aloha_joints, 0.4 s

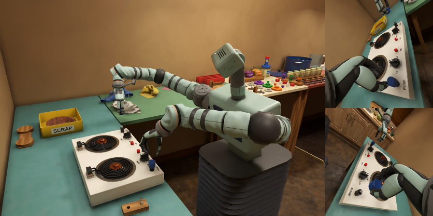R joints 85 90 -55 88 154 -91 -19, 531 -339 184, 0 1 -100, 40 92 0, 20, tips 13 23 104, 20 55 105, 5 56 104. L joints 121 60 -92 107 110 -53 41, 531 32 150, 1 -1 -100, -65 76 -1, 26, tips 13 -21 104, 18 -59 105, 4 -59 105. Torso joints 166. Base. Camera 872 780 663, -42 -82 -37, -89 45 1
[2.106, 1.043, -1.605, 1.859, 1.915, -0.928, 0.710, 0.32, 0.013, -0.021, 0.104, 0.018, -0.059, 0.105, 0.004, -0.059, 0.105, 1.477, 1.576, -0.954, 1.532, 2.688, -1.588, -0.337, 0.25, 0.013, 0.023, 0.104, 0.020, 0.055, 0.105, 0.005, 0.056, 0.104, 0.166, 0.000, 0.000, 0.000]

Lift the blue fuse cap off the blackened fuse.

[2.104, 1.028, -1.606, 1.843, 1.919, -0.930, 0.706, 0.28, 0.013, -0.021, 0.105, 0.018, -0.057, 0.106, 0.004, -0.058, 0.106, 1.472, 1.569, -0.956, 1.514, 2.692, -1.593, -0.349, 0.07, 0.014, 0.039, 0.099, 0.019, 0.045, 0.102, 0.005, 0.048, 0.102, 0.166, 0.009, -0.016, 0.000]
